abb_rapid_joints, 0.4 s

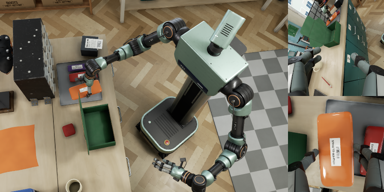R joints 15 28 89 25 -87 107, 551 -420 81, 28 -5 -96, -30 -95 -4, 86, tips 0 -53 146, 12 50 147, -12 51 147. L joints 12 36 96 95 -84 -33, 511 225 231, 20 -85 -48, -64 26 -72, 75, tips 0 47 145, 12 -45 147, -12 -45 147. Torso joints 859. Base. Camera 858 254 1652, -33 -24 -91, -76 64 11
T_ROB_R: MoveAbsJ [14.7,28.4,88.8,25.5,-87.5,107.1], vmax, fine, tool0;
T_ROB_R: g_MoveTo 86.4;
T_ROB_R: Set_thumb [0.0,-53.0,146.0];
T_ROB_R: Set_index [11.5,50.3,146.8];
T_ROB_R: Set_middle [-11.5,50.6,146.8];
T_ROB_L: MoveAbsJ [11.7,36.3,96.3,94.8,-83.7,-32.9], vmax, fine, tool0;
T_ROB_L: g_MoveTo 74.8;
T_ROB_L: Set_thumb [0.0,46.6,145.2];
T_ROB_L: Set_index [11.5,-45.2,146.7];
T_ROB_L: Set_middle [-11.5,-45.2,146.7];
Set_torso [859.0];
Set_base [0.0,0.0,0.0];

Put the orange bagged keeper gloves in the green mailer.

T_ROB_R: MoveAbsJ [8.6,30.5,105.6,33.9,-95.6,94.5], vmax, fine, tool0;
T_ROB_R: g_MoveTo 69.1;
T_ROB_R: Set_thumb [0.0,-38.2,146.0];
T_ROB_R: Set_index [11.5,39.1,146.9];
T_ROB_R: Set_middle [-11.5,38.4,146.8];
T_ROB_L: MoveAbsJ [11.8,36.2,96.1,94.7,-83.8,-32.9], vmax, fine, tool0;
T_ROB_L: g_MoveTo 75.3;
T_ROB_L: Set_thumb [0.0,46.7,145.1];
T_ROB_L: Set_index [11.5,-45.2,146.9];
T_ROB_L: Set_middle [-11.5,-45.2,146.9];
